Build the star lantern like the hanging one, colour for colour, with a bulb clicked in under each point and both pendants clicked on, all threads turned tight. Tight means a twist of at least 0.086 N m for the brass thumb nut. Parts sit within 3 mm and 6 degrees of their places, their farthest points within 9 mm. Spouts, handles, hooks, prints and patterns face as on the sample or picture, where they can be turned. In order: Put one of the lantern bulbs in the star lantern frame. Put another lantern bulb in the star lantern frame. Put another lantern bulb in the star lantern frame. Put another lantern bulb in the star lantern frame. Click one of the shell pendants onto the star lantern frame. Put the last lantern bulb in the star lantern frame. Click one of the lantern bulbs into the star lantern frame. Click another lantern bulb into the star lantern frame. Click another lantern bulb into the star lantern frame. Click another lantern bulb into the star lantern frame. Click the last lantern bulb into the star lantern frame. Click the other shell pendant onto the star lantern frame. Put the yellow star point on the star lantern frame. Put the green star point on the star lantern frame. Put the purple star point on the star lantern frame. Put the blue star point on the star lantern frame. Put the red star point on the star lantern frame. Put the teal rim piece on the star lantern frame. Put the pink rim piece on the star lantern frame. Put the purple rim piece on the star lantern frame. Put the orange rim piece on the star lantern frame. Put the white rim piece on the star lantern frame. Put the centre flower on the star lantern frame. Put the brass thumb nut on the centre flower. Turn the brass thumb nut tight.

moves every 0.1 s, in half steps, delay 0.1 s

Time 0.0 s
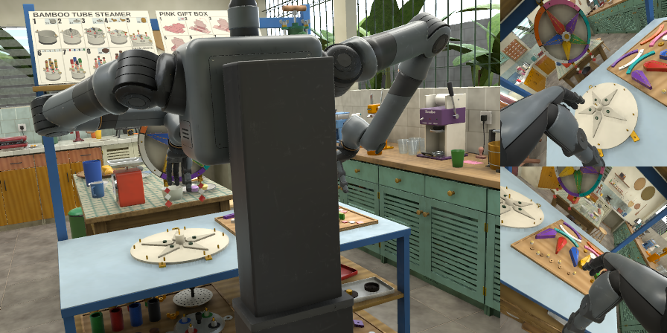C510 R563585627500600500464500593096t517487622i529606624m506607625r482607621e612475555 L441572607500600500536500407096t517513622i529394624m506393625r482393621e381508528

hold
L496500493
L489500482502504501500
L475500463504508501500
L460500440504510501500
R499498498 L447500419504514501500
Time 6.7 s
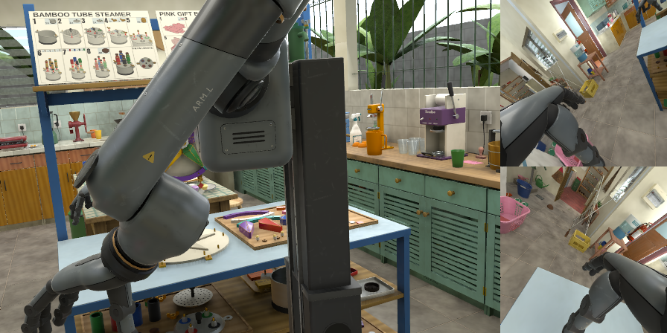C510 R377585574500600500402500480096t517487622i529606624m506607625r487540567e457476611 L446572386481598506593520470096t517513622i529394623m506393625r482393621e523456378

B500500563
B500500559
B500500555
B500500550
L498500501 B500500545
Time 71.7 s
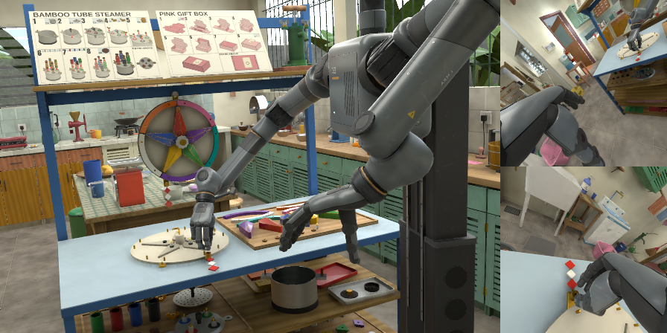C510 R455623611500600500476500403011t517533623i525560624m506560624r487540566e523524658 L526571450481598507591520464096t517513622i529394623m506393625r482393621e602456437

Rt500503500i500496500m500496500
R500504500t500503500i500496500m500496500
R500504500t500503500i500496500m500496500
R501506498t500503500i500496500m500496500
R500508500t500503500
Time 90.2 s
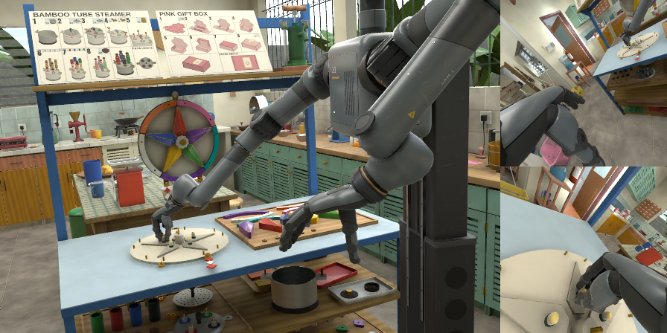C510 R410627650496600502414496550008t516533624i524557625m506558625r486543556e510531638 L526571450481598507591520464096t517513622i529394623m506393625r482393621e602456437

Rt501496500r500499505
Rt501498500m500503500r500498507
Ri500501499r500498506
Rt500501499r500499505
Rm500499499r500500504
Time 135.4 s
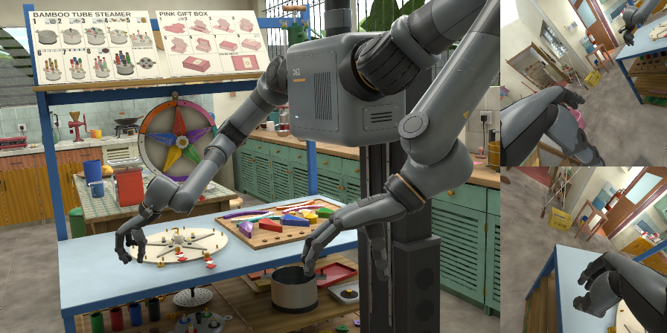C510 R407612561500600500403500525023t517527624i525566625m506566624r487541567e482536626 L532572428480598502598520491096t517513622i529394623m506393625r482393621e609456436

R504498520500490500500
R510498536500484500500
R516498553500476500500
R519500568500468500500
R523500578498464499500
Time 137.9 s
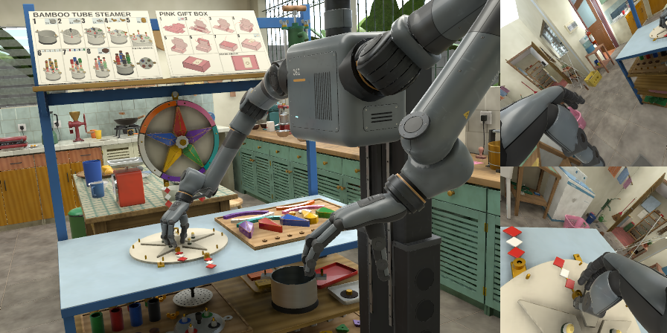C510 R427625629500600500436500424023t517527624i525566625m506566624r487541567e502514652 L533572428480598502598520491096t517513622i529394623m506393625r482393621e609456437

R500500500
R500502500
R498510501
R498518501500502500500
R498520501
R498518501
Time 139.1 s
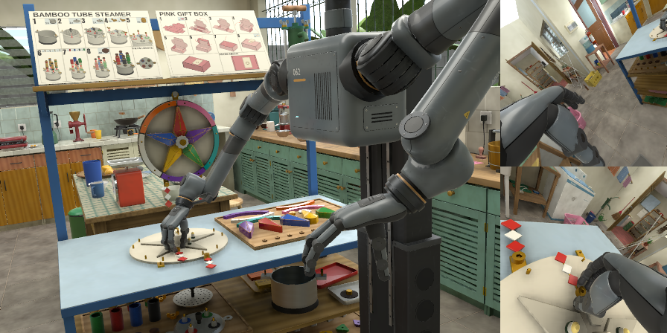C510 R427630630500600500435500424022t517528624i525566625m506566624r487541567e501519650 L533572428480598502598520491096t517513622i529394623m506393625r482393621e609456437

Rt500506500i500495500m500495500
Rt500506500i500495500m500495500
Rt500500499i500499500m500495500
Rt501503499i500498500m500499500
Rt501511496i500495498m500498498r500500499
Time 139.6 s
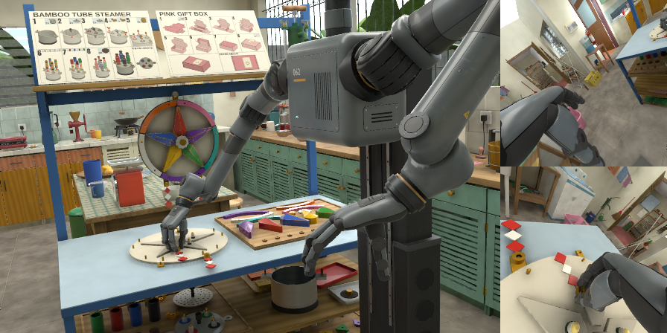C510 R427630630500600500435500424010t516534625i525561625m506560625r487541567e501519650 L533571428480598502598520491096t517513622i529394623m506393625r482393621e609456437

Rt502519494i499492497m500495497r500500497
Rt502517495
Rt502515495r500500497
Ri499491497m500494497r500500497
Rr500500497
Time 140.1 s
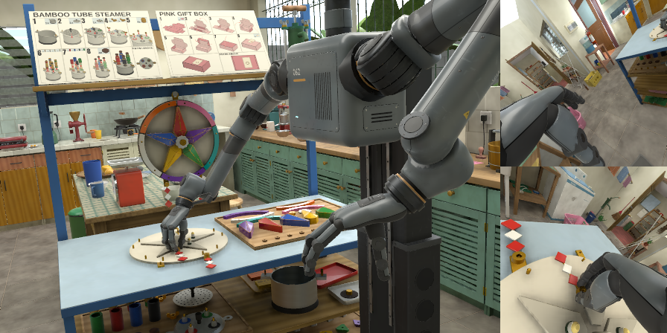C510 R427630630500600500435500424007t516537623i525561625m506560624r487541564e501519650 L533571428480598502598520491096t517513622i529394623m506393625r482393621e609456437

Rt503515495m500493497r500500497
Rr500500497
R500498500
R500496500r500501497
R500486500
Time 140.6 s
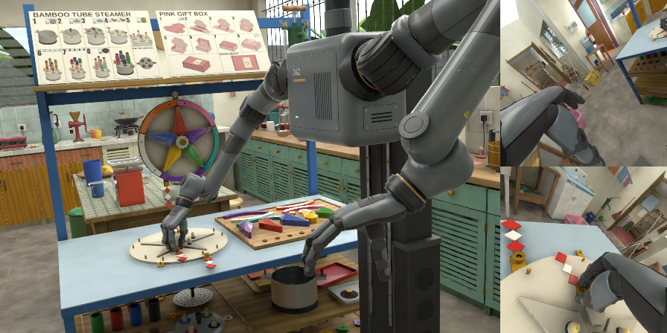C510 R427630630500600500435500424007t516536623i525561625m506560624r487541559e501519650 L533571428480598502598520491096t517513622i529394623m506393625r482393621e609456437

R500470500
R499446498t502516494i499490497r500501499
R497428491
R492430471500502500500t502517494m500493497r500501499
R485444445498504499500t503518494i499489497m500492497
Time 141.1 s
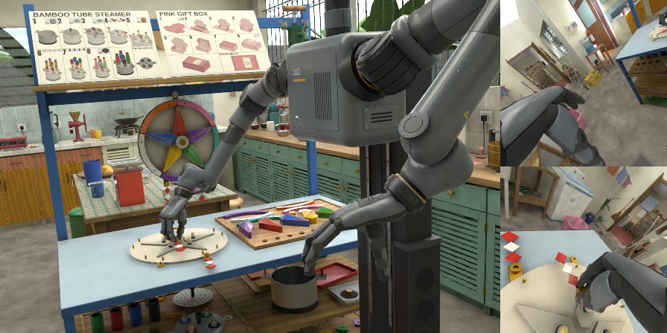C510 R426619629500600500435500424007t516537623i525561625m506560624r487542557e502509653 L532571428480598502598520491096t517513622i529394623m506393625r482393621e609456437

R475468422498506499500i499489496
R469492409500508500500t503518493m500492496
R469516414500508500500
R476536428500506500500t503519492
R487552454
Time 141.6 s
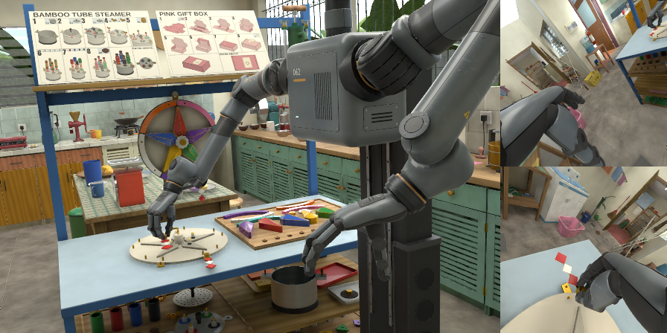C510 R420613609500600500430500428007t516537623i525561625m506559624r486543556e495504651 L533572427480598502598520491096t517513622i529394623m506393625r482393621e609456437

R494558479500502500500
R500546494
R502528499
R500512500
R500504500
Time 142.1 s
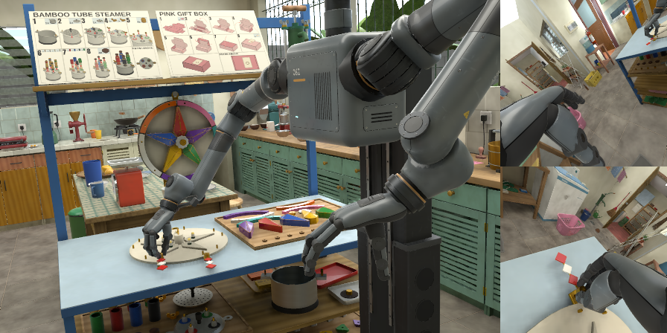C510 R418625602500600500429500430007t516537623i525561625m506560624r486543556e491516646 L533571428480598502598520491096t517513622i529394623m506393625r482393621e609456437

hold
hold
R499504502498500501500
R497510503498502501500
R499516504498502501500
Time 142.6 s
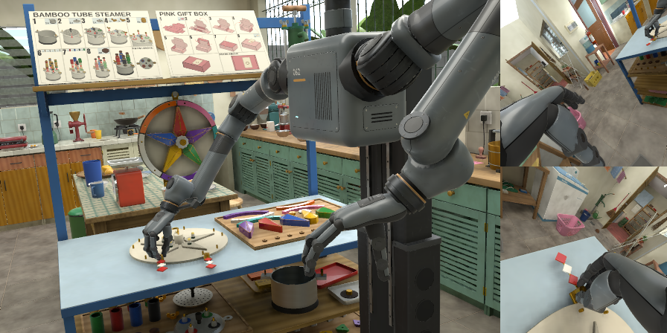C510 R418626603500600499429499430007t516537623i525561625m506560624r486543556e492517646 L533572428480598502598520491096t517513622i529394623m506393625r482393621e609456437

R499516502
R500514500
R498510499
R500506500
hold
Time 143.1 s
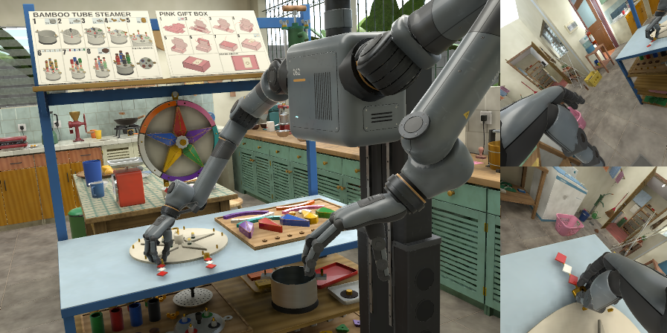C510 R418630603499600498428498430007t516537623i525561625m506560624r486543556e493521645 L533572428480598502598520491096t517513622i529394623m506393625r482393621e609456437

hold
Rt503518494m500492497
Rt502512496i499493498m500495498r500499502
Rt501500499i500500499m500502500r500499505
Rt501492500i500504500m500506500r500497507
Rt500491501i500505500m500506501r500498507
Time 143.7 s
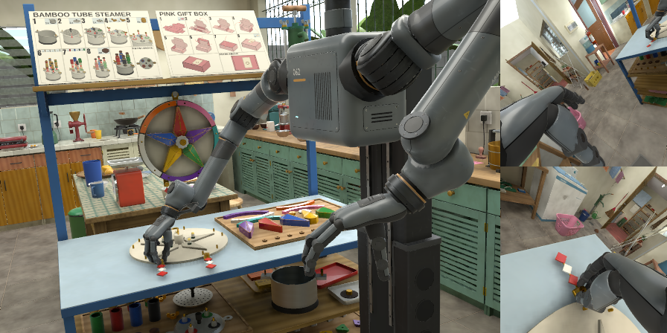C510 R418630603499600498428498430008t516536623i525562625m506560624r487542558e493522645 L533572428480598502598520491096t517513622i529394623m506393625r482393621e609456437

Rt500490501m500506501r500500506
Rt500496501i500503500m500502501r500500504
Rt500499500i500501500
Ri500499500m500499500
Ri500499500
R500498500
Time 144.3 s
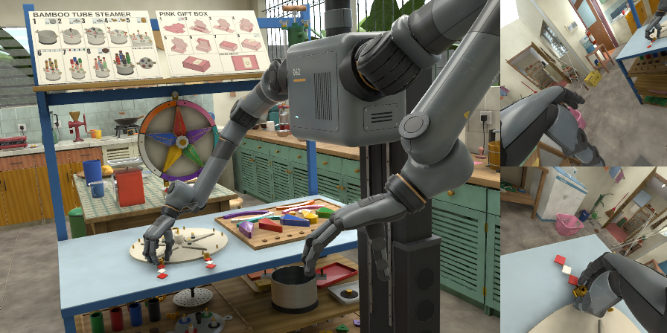C510 R418630603499600498428498430022t517527624i525566625m506566625r487540567e493522645 L533571428480598502598520491096t517513622i529394623m506393625r482393621e609456437

R500492500
R500486500
R500478500
R498474499502500499500
R499480498
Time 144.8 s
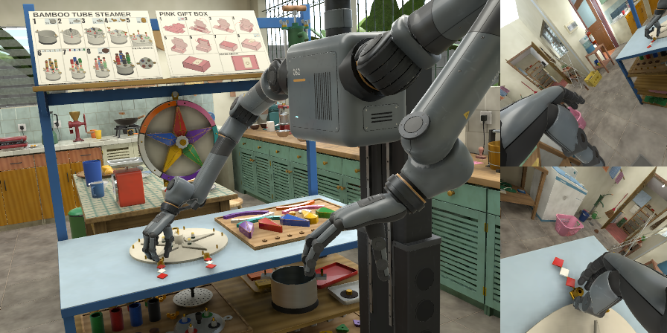C510 R418626603499600499428499430022t517528624i525566625m506566625r487540567e493519646 L533571428480598502598520491096t517513622i529394623m506393625r482393621e609456437

R499490498
R501496498
hold
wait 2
Rt500506500i499495500m500494500
R498502499502498499500
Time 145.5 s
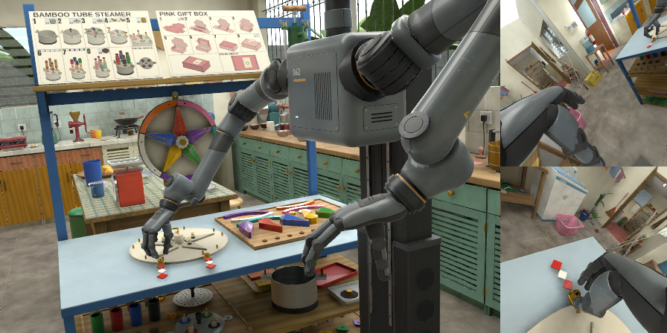C510 R417624602500600499428499430022t517528624i525566625m506566625r487540567e492516647 L533571428480598502598520491096t517513622i529394623m506393625r482393621e609456437

Ri499494500m500494500
R498502499500500500500t500505500i499494500m500494500
Rt500505500i499494500m500494500
R502502501t500505500i499494500m500494500
R500502500t500505500i499494500m500494500
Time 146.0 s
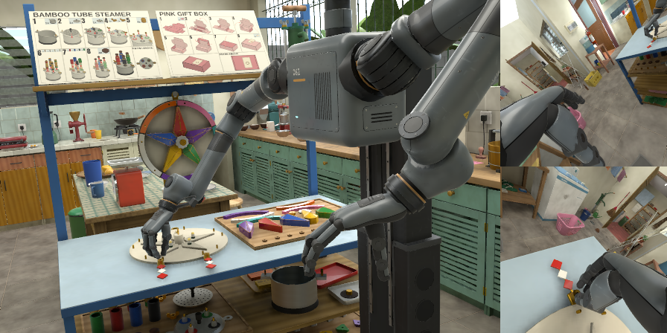C510 R417624602500600500429500430005t517535624i524558625m506557625r487540567e491516646 L532572428480598502598520491096t517513622i529394623m506393625r482393621e609456437

R500502500t500505500
R498502499t500507498i500495498m500496498r500500499
Rt502521492i499488495m500490494r500500498
R500506500i499489496m500491495r500500497
R502510501t503520492i499489496r500500497
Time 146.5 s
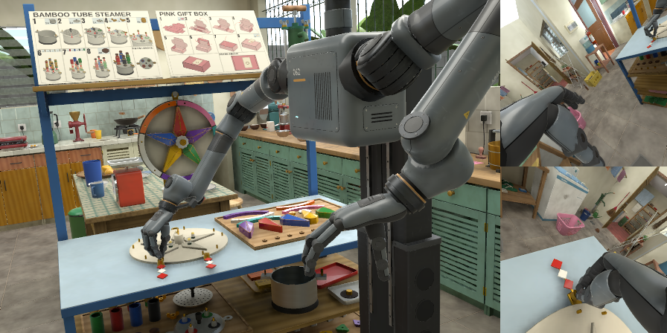C510 R417625602500600500429500430000t516542623i524552625m506550624r487540566e491516646 L533572428480598502598520491096t517513622i529394623m506393625r482393621e609456437

R502512501t502509497i500494498m500497499r500500497
R500510500t501501499i500499499m500501500r500500497
R500508500t500500499m500501500r500500497
R500510500r500501498
R500510500t500503499m500499500r500501500
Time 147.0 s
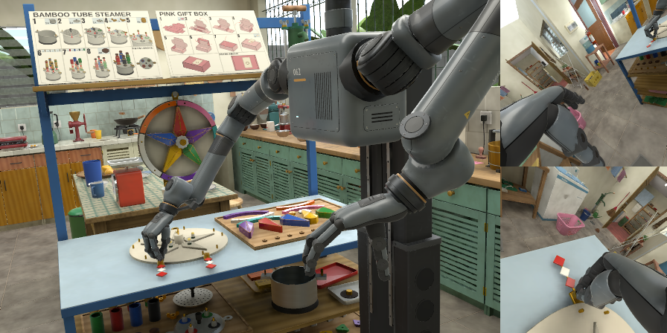C510 R417627602500600500429500430000t516541623i524551624m506550624r487540561e491518645 L533571428480598502598520491096t517513622i529394623m506393625r482393621e609456437

R501510502502500499500
hold
hold
R501518502
R501526502
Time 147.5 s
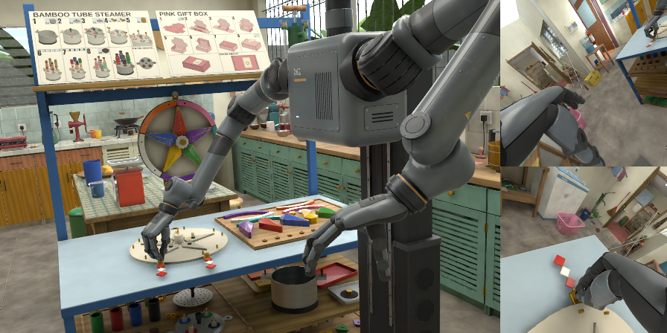C510 R417627602500600500429500430000t516540623i524550624m506550624r487541561e490518645 L533572427480598502598520491096t517513622i529394623m506393625r482393621e609456436

R503534503t500503499m500499500
R505540506t503521491i499492497m500491496
R504538507t506538478i499483492m500484490r500500499
Rt509548468i498477488m500479486r500501498
R504538507m500480486r500500497
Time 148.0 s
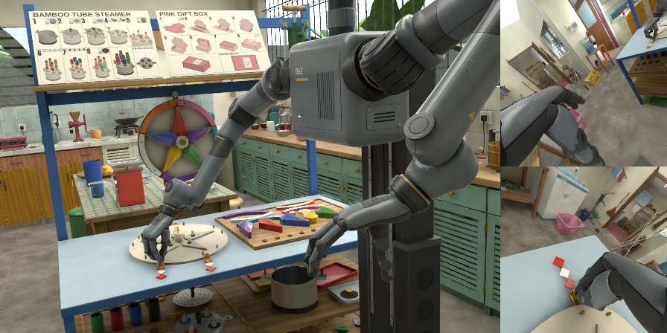C510 R416628601499600500429499430000t515539623i524548623m506547623r487541561e490521644 L534572427480598502597521491096t517513622i529394623m506393625r482393621e609456436

Ri498478487r500501497
R506530508
R506520508t510549468i498478487r500501498
R504512507t510548468m500484488
R502506507
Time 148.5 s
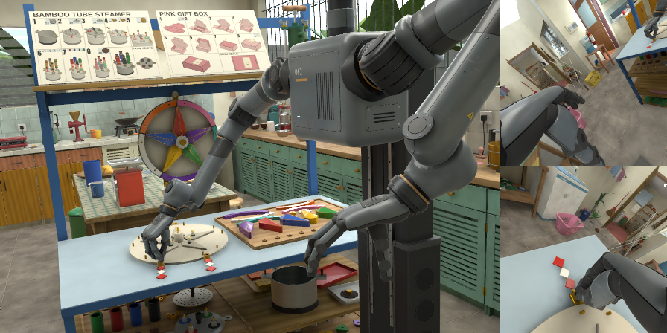C510 R417628602500600500429500430000t515541623i523547623m506543621r487542557e491520644 L533572427480598502598520491096t517513622i529394623m506393625r482393621e609456436

R503500505
R503496503t510545470
R501482502t503516494i500494497m500499499r500500501
R500466500t503515495r500499503
R500468500t503517493m500498498r500499504
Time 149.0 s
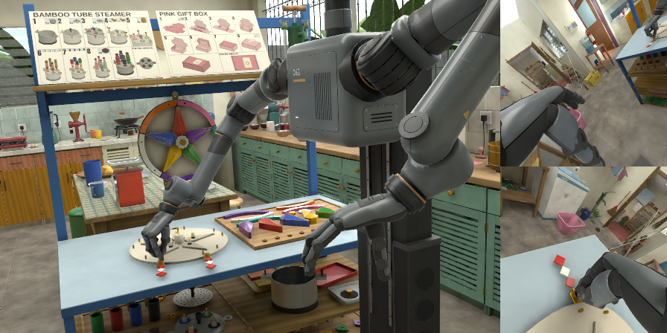C510 R417626602501600501429501430000t516543623i524549624m506545622r486543557e490516646 L532571428480598502598520491096t517513622i529394623m506393625r482393621e609456437

R501478498t504525488i499488494m500492495
R501488498t505528486i499485493m500490494r500500501
Rt507535479i498481490m500486491
Rt506532482i499483492m500488493r500501497
Rt504525487i499487494m500492495
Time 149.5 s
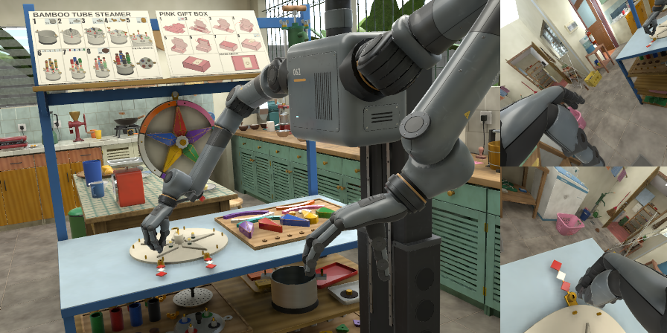C510 R417620602500600501429501430000t516544623i524551624m506547622r487542560e490511647 L533571427480598502598520491096t517513622i529394623m506393625r482393621e609456437

Rt503520490i499489495m500495497
Rt502513493i499493497m500498499r500501498
Rt501508495i500496498m500501500r500501498
Rt501502498i500499500m500503502r500501498
R499498502t501499499i500502500m500505502
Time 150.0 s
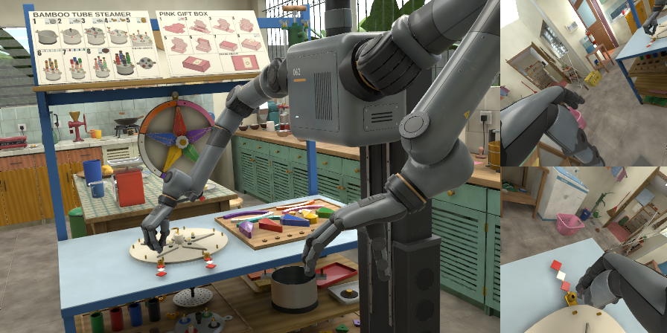C510 R417620602501600501429501430000t516543622i524551624m506548623r486543557e490512647 L533571428480598502598520491096t517513622i529394623m506393625r482393621e609456437

R501486502t500490501i501511502m500513504r500499502
R503472503500504500500t500475502i502520503m500527504r500499505
R512460508500510500500t500468501i502526501m500527501r500498507
R525458516500518500500i502523499m500524499
R538474526500528500500t500487499m500513498r500499505
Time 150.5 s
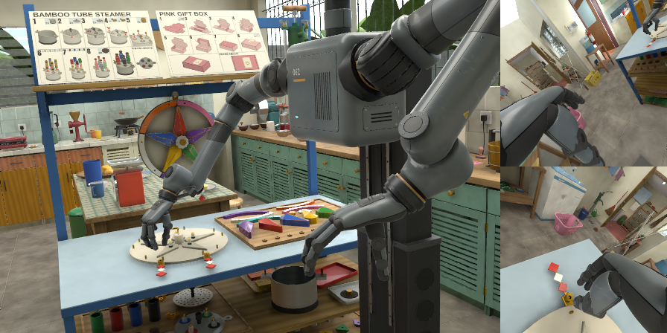C510 R418615603501600501426501432032t516522624i526570627m506572627r487542560e491506649 L532571428480598502598520491096t517513622i529394623m506393625r482393621e609456437

R547490531498534499500m500506499r500499505
R550500536500538500500i500502499m500501499r500499504
R548502535500538500500
R548502535500538500500t500501501i500499500m500499500e556500517
R548500535500538500500i500499500e552496514
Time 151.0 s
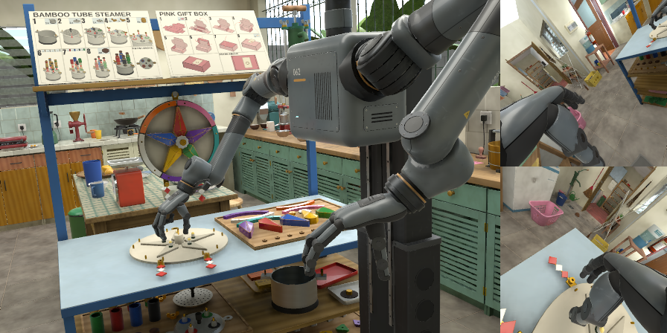C510 R430611612501600500409501458058t516509623i527584625m506584625r487540567e507503656 L533571428480598502598520491096t517513622i529394623m506393625r482393621e609456437

R549500533500538500500m500499500e553498512
R550502536500538500500e553500510
R550502536502536501500i500499500
R548500535502536501500
R549500533500538500500
